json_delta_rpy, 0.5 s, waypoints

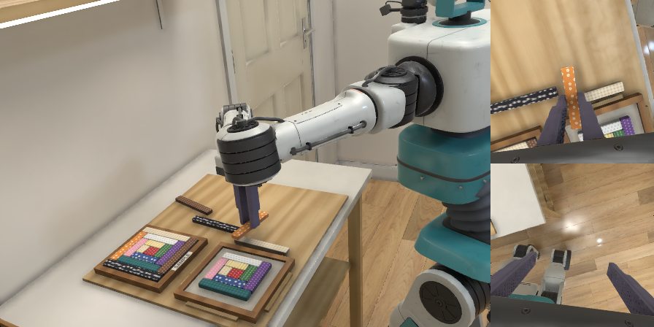R 315 -197 251, 0 0 -100, 0 -100 0, 128. L 322 399 67, 1 -1 -100, -97 -22 0, 21. Camera -473 916 669, 75 -50 -43, -59 -80 -11

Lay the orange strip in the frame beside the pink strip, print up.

{"right": {"position": {"x": 0.1, "y": -0.1, "z": 0.0}, "rotation": {"roll": -0.1, "pitch": 0.0, "yaw": 0.0}}, "left": {"position": {"x": -27.4, "y": 118.5, "z": -3.9}, "rotation": {"roll": 0.2, "pitch": 0.0, "yaw": 9.7}, "grip": 0.12}}
